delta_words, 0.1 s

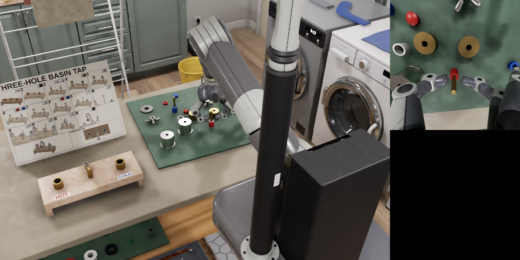R 50 1012 1379, 0 100 -1, 98 0 18, 26, tips 0 -26 158, 30 124 157, 0 23 160, -30 122 159. Base. Camera 1054, -1 61 79, 100 2 0

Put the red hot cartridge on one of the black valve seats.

R down 6 tipaway 0 close 1t500500500i500500500m500500500r500502498 B500500500
